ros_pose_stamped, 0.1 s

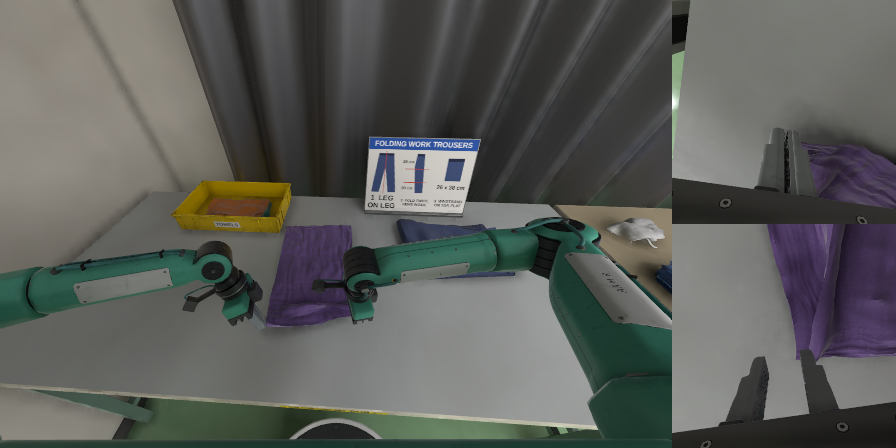R 427 -51 45, 4 0 -100, 98 19 4, 29. L 396 192 59, -21 -31 -93, 93 22 -28, 2. Base. Head 0 42. Camera 139 1 631, 74 0 -67, 0 -100 0
right_pose: {position: {x: 0.4272, y: -0.0507, z: 0.0455}, orientation: {x: 0.638, y: 0.770, z: 0.012, w: 0.015}}
right_gripper: {position: 0.0291}
left_pose: {position: {x: 0.3958, y: 0.1920, z: 0.0589}, orientation: {x: 0.597, y: 0.779, z: -0.191, w: 0.011}}
left_gripper: {position: 0.0016}
base: {forward: 0.0000, left: 0.0000, turn_left: 0.000}
head: {pan: -0.001, tilt: 0.733}

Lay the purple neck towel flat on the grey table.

right_pose: {position: {x: 0.4259, y: -0.0506, z: 0.0364}, orientation: {x: 0.665, y: 0.747, z: 0.012, w: 0.014}}
left_pose: {position: {x: 0.3957, y: 0.1919, z: 0.0590}, orientation: {x: 0.597, y: 0.779, z: -0.191, w: 0.011}}
left_gripper: {position: 0.0046}
base: {forward: 0.0000, left: 0.0001, turn_left: 0.000}
